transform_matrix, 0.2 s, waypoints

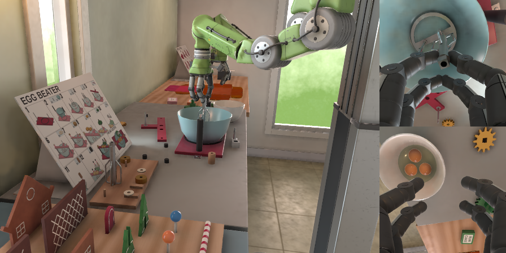R 392 -434 1007, 0 0 -100, 98 -18 0, 46, tips 19 -31 146, 18 31 146, -18 31 147, -18 -31 147. L 424 -100 995, 0 1 -100, 41 91 1, 7, tips 19 12 145, 18 -11 145, -18 -5 145, -18 4 145. Base. Camera 283 1093 1269, 14 -94 -31, -99 -16 3
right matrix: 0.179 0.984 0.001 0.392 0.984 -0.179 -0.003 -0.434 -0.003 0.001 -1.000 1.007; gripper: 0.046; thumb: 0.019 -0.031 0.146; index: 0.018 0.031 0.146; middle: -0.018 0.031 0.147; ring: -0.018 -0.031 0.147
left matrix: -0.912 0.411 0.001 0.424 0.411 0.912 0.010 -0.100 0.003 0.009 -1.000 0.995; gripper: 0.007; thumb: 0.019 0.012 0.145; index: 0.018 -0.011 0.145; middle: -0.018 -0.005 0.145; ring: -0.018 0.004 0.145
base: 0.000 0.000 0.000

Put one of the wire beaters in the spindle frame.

right matrix: 0.179 0.984 0.001 0.392 0.984 -0.179 -0.004 -0.434 -0.003 0.002 -1.000 1.007; middle: -0.018 0.031 0.146
left matrix: -0.912 0.411 0.004 0.425 0.411 0.912 0.006 -0.100 -0.001 0.007 -1.000 0.967; gripper: 0.000; thumb: 0.019 -0.015 0.130; index: 0.018 0.027 0.120; middle: -0.018 0.031 0.118; ring: -0.018 -0.033 0.117
